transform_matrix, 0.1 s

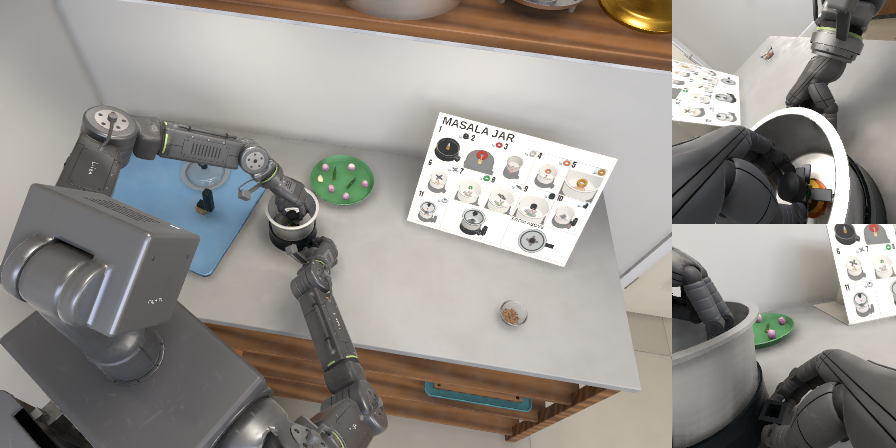R 524 131 24, 18 68 -71, 97 -25 0, 16, tips 13 23 104, 20 52 106, 6 52 105, -8 36 47, -18 35 43. L 537 210 81, -1 3 -100, -45 89 3, 25, tips 12 -21 104, 20 -59 106, 5 -58 106, -8 -36 47, -18 -35 43. Base. Camera 43 -269 1082, 45 31 -83, 62 -78 5
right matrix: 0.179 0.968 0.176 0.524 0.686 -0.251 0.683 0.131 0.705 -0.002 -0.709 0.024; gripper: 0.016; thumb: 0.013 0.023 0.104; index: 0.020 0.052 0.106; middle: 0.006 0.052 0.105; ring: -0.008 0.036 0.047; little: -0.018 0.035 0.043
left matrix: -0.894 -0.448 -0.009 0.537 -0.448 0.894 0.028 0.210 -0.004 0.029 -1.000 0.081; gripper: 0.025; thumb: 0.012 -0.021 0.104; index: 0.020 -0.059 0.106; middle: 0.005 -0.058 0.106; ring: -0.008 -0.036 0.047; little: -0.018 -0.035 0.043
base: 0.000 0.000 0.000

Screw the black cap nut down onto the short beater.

right matrix: 0.181 0.968 0.176 0.525 0.686 -0.252 0.683 0.131 0.705 -0.003 -0.709 0.024; gripper: 0.001; thumb: 0.016 0.042 0.098; index: 0.019 0.043 0.103; middle: 0.005 0.043 0.101; ring: -0.008 0.037 0.047
left matrix: -0.668 -0.744 -0.001 0.536 -0.744 0.668 0.002 0.208 -0.001 0.001 -1.000 0.083; thumb: 0.013 -0.021 0.104; index: 0.020 -0.059 0.105; ring: -0.009 -0.035 0.047
